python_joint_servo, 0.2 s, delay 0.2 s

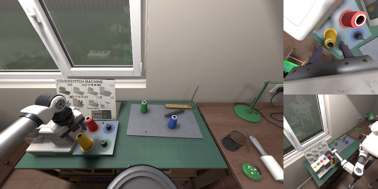R joints -112 99 87 121 80 88 110, 503 316 172, 0 -1 -100, 87 -50 0, 58. Torso joints 621. Base. Head 0 42. Camera 254 0 659, 74 0 -67, 0 -100 0
arm.servo_j([-1.950, 1.733, 1.511, 2.115, 1.396, 1.535, 1.926])
arm.gripper.move(0.058)
torso.move(0.621)
base.move(0.000, 0.000, 0.000)
head.move(0.001, 0.732)

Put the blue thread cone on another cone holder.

arm.servo_j([-1.881, 1.812, 1.376, 2.175, 1.257, 1.589, 1.833])
arm.gripper.move(0.064)
